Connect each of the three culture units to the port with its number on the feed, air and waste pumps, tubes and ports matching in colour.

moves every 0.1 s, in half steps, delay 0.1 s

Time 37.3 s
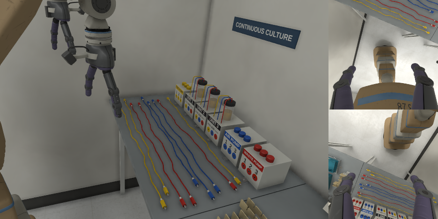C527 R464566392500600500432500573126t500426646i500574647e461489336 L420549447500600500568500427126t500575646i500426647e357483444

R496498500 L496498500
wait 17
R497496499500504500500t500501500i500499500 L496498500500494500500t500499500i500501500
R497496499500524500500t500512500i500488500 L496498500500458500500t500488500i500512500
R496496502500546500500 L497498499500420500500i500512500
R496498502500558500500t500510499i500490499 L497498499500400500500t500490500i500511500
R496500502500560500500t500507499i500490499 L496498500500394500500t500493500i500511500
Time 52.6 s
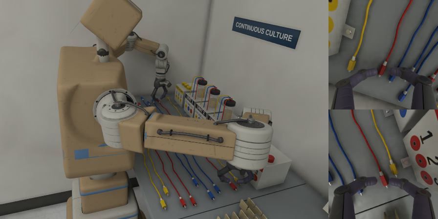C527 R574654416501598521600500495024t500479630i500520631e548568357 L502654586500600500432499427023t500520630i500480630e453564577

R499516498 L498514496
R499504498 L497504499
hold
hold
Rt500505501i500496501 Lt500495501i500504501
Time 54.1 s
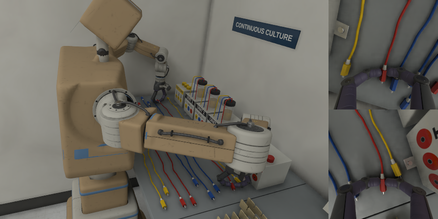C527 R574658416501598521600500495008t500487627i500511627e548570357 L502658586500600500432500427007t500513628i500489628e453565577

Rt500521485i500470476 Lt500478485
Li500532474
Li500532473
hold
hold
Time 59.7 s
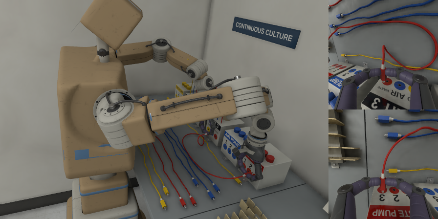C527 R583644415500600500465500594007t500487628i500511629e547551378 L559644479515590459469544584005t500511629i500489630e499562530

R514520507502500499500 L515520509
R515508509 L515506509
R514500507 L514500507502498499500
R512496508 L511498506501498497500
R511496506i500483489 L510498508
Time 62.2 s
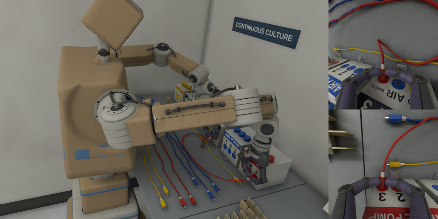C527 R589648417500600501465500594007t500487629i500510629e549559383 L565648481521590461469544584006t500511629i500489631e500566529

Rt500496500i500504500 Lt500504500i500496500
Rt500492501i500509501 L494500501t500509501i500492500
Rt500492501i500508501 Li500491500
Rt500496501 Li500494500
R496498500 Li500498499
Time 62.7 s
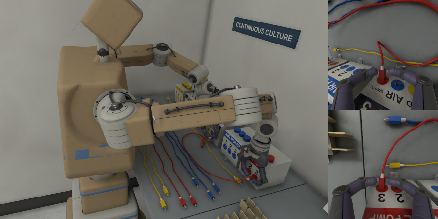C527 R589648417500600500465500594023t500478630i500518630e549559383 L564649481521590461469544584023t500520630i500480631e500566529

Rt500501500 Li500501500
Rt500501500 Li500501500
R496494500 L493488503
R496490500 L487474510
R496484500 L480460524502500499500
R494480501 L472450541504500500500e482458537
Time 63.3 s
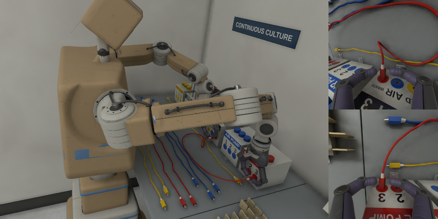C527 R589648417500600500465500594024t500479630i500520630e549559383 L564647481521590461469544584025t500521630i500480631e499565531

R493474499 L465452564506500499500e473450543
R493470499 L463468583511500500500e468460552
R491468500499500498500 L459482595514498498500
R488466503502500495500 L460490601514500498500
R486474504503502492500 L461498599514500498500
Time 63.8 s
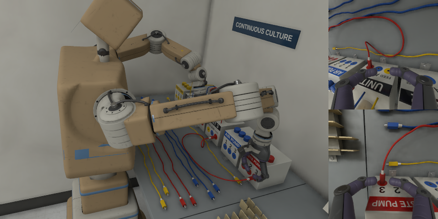C527 R588642417501600500465500594024t500479630i500520630e548555382 L556638499523592468469538587024t500521630i500480631e491554544

R488482503503504488500 L461498599516500497500
R486492504505504487500 L461498599516500497500e461482540
R487494506505504487500 L461496599514500498500
R488494508505504487500 L463496598514500498500
R488494508504504485500 L463496598516500497500e461504540
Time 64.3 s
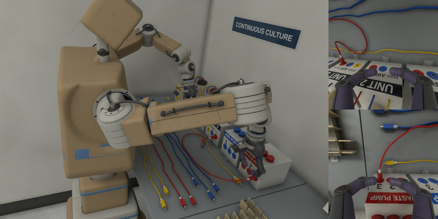C527 R585638418511599504468500595024t500479630i500520630e548552374 L546638524525595480470527591024t500521630i500480631e479550557

R487496506505504487500 L461498599516500497500
R489496505505504487500 L461498599516502497500e456512539
R491496504504502489500 L461498599516502497500e454516538
R493496503503502492500 L463498593516500497500e459510530
R493496503502502495500 L468498580514500496500
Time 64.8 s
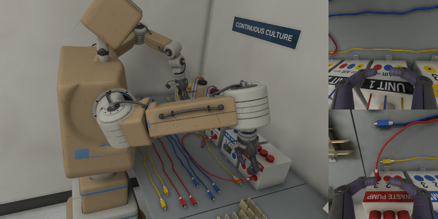C527 R584638420523597507471500596024t500479630i500520630e547552369 L537638550528596492472516595024t500521630i500480631e466552568

R494496501502502495500 L476496563510500498500
R496498500 L484498538506500499500
R497498499501500497500 L491498515
L496496502502500499500
hold
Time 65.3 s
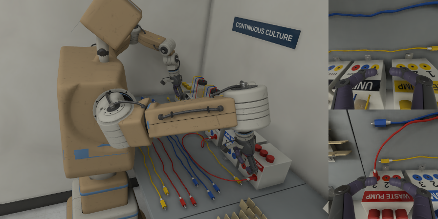C527 R583638421526596508472500596024t500479630i500520630e547552368 L532638565530595499472509595024t500521630i500480631e459552572

hold
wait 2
R498500496 L500498496
hold
L500496496
hold
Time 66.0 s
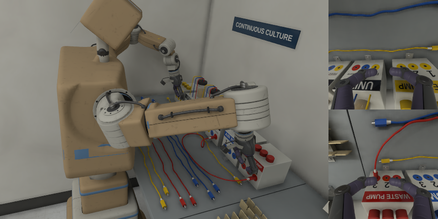C527 R583638421527596508472500596024t500479630i500520630e547552368 L532638564530595500472509596024t500521630i500480631e459552572

hold
B500500501
B498498509
B496494523
B494492534
B494493532
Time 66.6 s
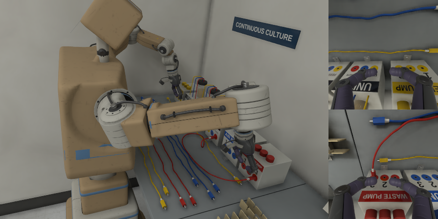C527 R583638424526596509469500595024t500479630i500520630e549552369 L528638565530595500469509595024t500521630i500480631e455552571

B496496518
hold
hold
hold
hold
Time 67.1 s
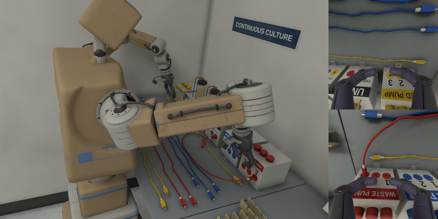C527 R583638429526596510464500593024t500479630i500520630e552552373 L520638567530595502464509593024t500521630i500480631e447552569

L497496497
hold
hold
R497502499 L501502513502500499500
R496508500501500497500 L502506530504500498500e506520504
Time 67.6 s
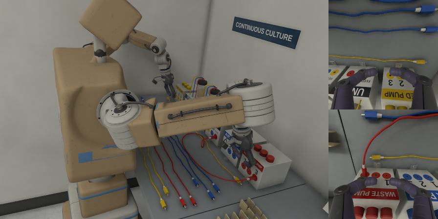C527 R583638429526596510464500593024t500479630i500520630e552552373 L520638567530595502464509593024t500521630i500480631e447552569

R496516502502500495500 L505514555506502499500e511528504
R495520502502502495500 L507522574510502498500e514528502
R495522502502502495500 L509524584512500497500
R495522502502502495500 L510522581512500497500
R494520501502500495500 L508518567510502498500e519528498
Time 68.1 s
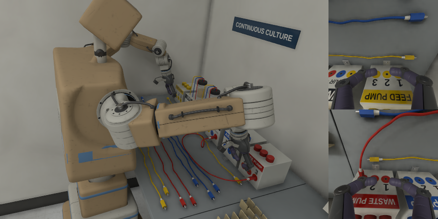C527 R582642430529595511465500594024t500479630i500520630e552555373 L522642582531595507465504593024t500521630i500480631e448557570

R496514500502500495500 L506512548
R497506499 L501504526504500498500
hold
R497498499
L498496496
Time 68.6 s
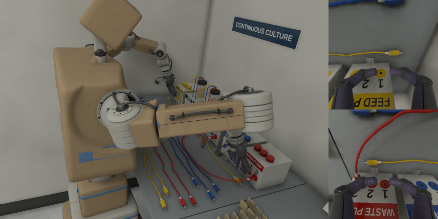C527 R582646430532594512465500594024t500479630i500520630e553557374 L523646593532594511466501594024t500521630i500480631e450561570

hold
hold
R502510499 L503516497
R504524500 L505534498
R506536499 L506542499
R504538500 L504536498502498499500
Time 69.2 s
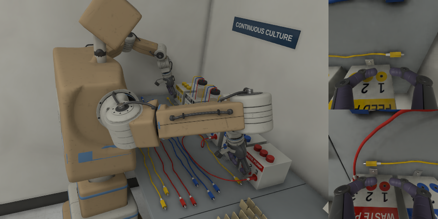C527 R582648431532594512465500594024t500479630i500520630e553559374 L524649593532594511466500594024t500521630i500480631e452563570

R502532499 L498530496
R498524496 L491522495
R495518494 L481510493
R489512490 L475500487
R481506487 L467496484
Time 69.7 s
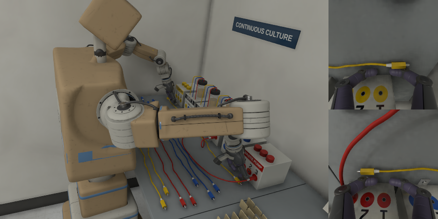C527 R583656431532594512465501594023t500480630i500520630e554564376 L523657593532594512465500594024t500521630i500480630e452568570

R476502485 L467496484
R472500486 L467496486
R470498487 L470496487
R473496488 L481488491
R478494490 L494478496
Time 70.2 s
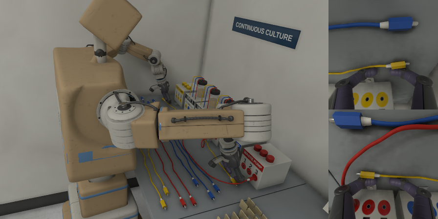C527 R577657429532594512465500594023t500480630i500520630e554564374 L516657590532594512465500594024t500521630i500480630e444567573

R490488493 L502464499
R499482498e498484505 L502454499
R502472499 L497448499499490503500
R499464498500502500500 L495450498498478505500
R498452496499506503500 L497466497496468506500e529476487
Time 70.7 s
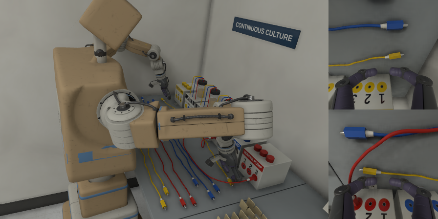C527 R575654428532594512465500594024t500479630i500520630e554561373 L515649590532594513463500593024t500521630i500480631e442563573

R498446496500512504500 L496486500497462508500
R498464496498520505500 L496498502497460508500
R498484495499528507500 L495498502496460506500
R497496493498532510500 L495498502494460507500
R499498492498532510500 L496498500494462505500
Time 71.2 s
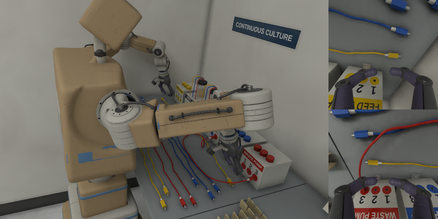C527 R575645427530595507478500598024t500479630i500520630e553556374 L514645591521596518435500576024t500521630i500480631e448560571

R497500493500532509500 L496498500494462505500
R497500493500532509500e498494521 L494498501495460504500
R497500493500530509500e496486521 L494498501495460504500
R499498492500532509500e497490519 L494498501494460505500
R499498492501532508500e500502511 L491498500493460503500
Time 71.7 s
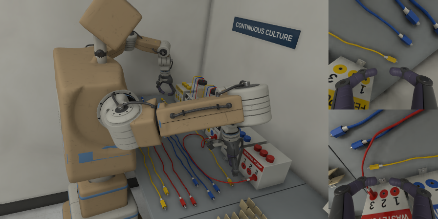C527 R574645426523597499506500600024t500479630i500520630e552554379 L513645592511598518413500549024t500521630i500480631e455561568

R498500490501532508500e501506508 L488498499493462503500
R498498490502532510500e499498507 L487496499493462503500
R498498490504532509500e497492508 L487496499492462501500
R499498492504532509500 L487498499492460501500e519502489
R499498492503532507500 L489498500492460501500e523502487
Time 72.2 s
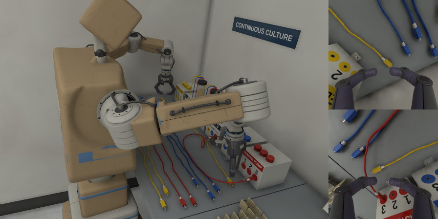C527 R574646424514599495534500594024t500479630i500520630e552553380 L510646592502599513401500517024t500521630i500480631e459562566

R497500493504530509500 L492498501494460501500e523506487
R498500490506532508500 L491500500493460499500e518510487
R498500490505532506500 L489498500493462499500e517510488
R498498490505530506500 L492496501493462499500e519506489
R497498493505528506500 L496496502492462497500e521506484
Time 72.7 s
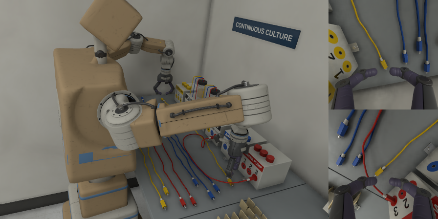C527 R574646422505600496559500581024t500479630i500520630e552555378 L508646593499600506402500482024t500521630i500480631e462563564

R496500491505528506500 L499498503492464497500
R497498493504522505500 L502498504495470498500
R497500493503516503500 L503500503497478499500
R498498496503508501500
L498498496499496498500
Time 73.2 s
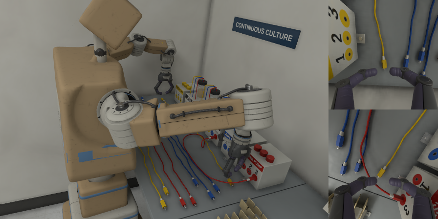C527 R573646421500600499575500566024t500479630i500520630e553556375 L509646594500600501411500455024t500521630i500480631e467565561

hold
L497496497500500500500
L496496495
hold
hold
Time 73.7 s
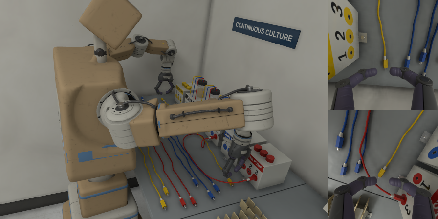C527 R573646421500600500575500566024t500479630i500520630e553556375 L509646595500600500412500453024t500521630i500480631e469566560

hold
hold
L493498494
hold
L493496494
hold
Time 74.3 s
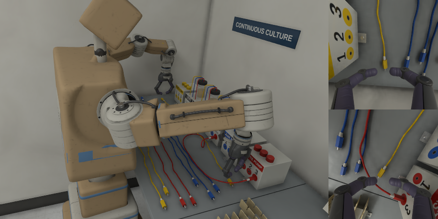C527 R573646421500600500575500566024t500479630i500520630e553556375 L509646594500600500412500453024t500521630i500480631e468565560

hold
hold
R499500498500506500500 L493504494
R497504499500512500500 L492510493500498500500
R496508500500518500500 L492516493
R495510498500522500500 L494520492500498500500
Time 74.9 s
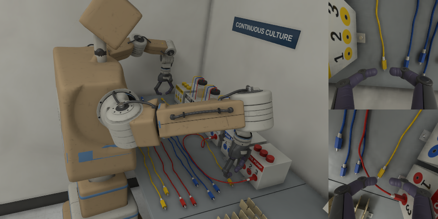C527 R573647421500600500578500563024t500479630i500520630e553557375 L509647594500600500412500453024t500521630i500480631e467566561

R497512497500526500500 L494524492
R497512497502526499500 L495524494500498500500
R497512499502524499500 L494520496
R496514500500524500500 L495516494
R497520499500520500500 L496514495
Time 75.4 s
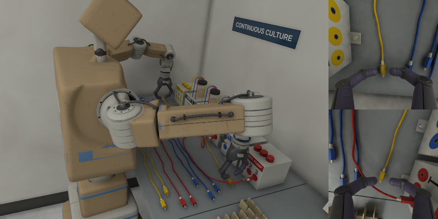C527 R573650421500600500589500545024t500479630i500520630e554560374 L508654593499600500413499451024t500521630i500480631e466569562

R497526499500514500500 L496514495
R497530497 L496512495
R497528499 L496510495
R497516497 L497504497
hold
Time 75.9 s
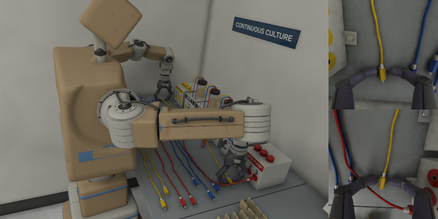C527 R573657421500600500593500536024t500479630i500520630e554565375 L508657593500600500413500451024t500521630i500480630e466572562

hold
hold
Rt500504501i500496501 Lt500496501i500504501
hold
Ri500496501 Lt500496501i500504501
Rt500503500i500495500 Lt500497500i500504500
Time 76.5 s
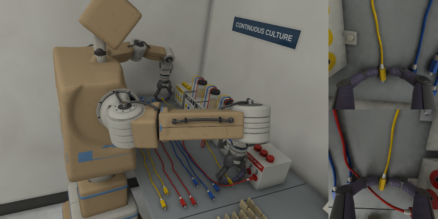C527 R572657421500600500593500536018t500483630i500517630e554565375 L508657593500600500413500451018t500518630i500483630e466572562

Ri500495500 Lt500497500i500505500
Rt500503500i500495500
Rt500503498i500494497 Lt500502501i500499501
Rt500513492i500480487 Lt500493496i500513493
Rt500521485i500469475 Lt500484489i500525482
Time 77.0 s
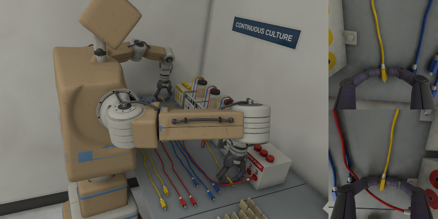C527 R572657421500600500593500536011t500485630i500513630e554565375 L508657593500600500413500451012t500515629i500487630e466572562

Rt500523483i500468471 Lt500478483i500531472
Rt500521485i500470475 Lt500479484i500529475
Ri500469474 Lt500478485i500531476
Rt500521485i500468474
Ri500467472
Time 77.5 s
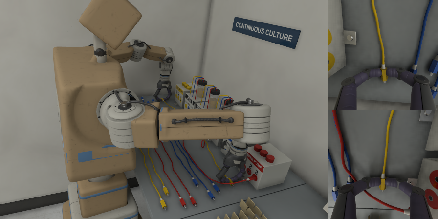C527 R572657421500600500593500536006t500488628i500511629e554565375 L508658593500600500413500451006t500513628i500490628e466572562

Rt500522484 Lt500479484i500531474
hold
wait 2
R497492499 L498484495
R498478501 L498462490e495470502
R497458503500498500500t500523483i500466470e495474504 L504436479502506499500i500532472e490452507
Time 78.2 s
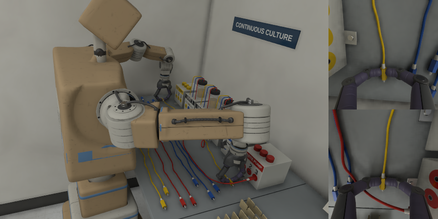C527 R572657421500600500593500536006t500488629i500511630e554565375 L508657593500600500413500451006t500512628i500490629e466571562

R494446507502496499500e494466507 L506424464500514500500e494448501
R492442517501488497500e493462514 L517420446499526498500e500446491
R489448525502480495500e492462521 L524432432500534500500e511446480
R490454531502474495500t500523481i500465468e489460525 L528446426501538502500e519452474
R490462531502472495500e491466524 L528460426499538503500
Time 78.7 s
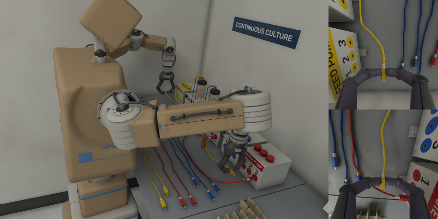C527 R571645425502600501590498543005t500489630i500511631e553557376 L512640583501600500406501466005t500512628i500490630e463557562

R490468531503472497500 L531468427498540501500
R488474532505472496500 L532472424499540498500
R488482532505472496500 L530472425500540500500
R488488532504472494500 L528472426498538501500
R489492534505472496500 L530472425498540501500e532474455
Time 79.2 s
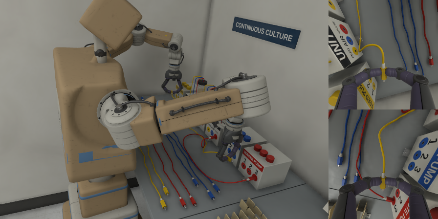C527 R569638433505600505577493564005t500489630i500511631e551551381 L520632565500600501400500500005t500512628i500490630e468550556

R490496531505472496500 L529474428500538500500i500532470e530472454
R489498534505470496500 L530472425500540500500e532478450
R489498534506470495500 L530472425500540500500e533482448
R488500532505472498500 L531474427500540500500
R490500531505472498500 L530472430499538498500
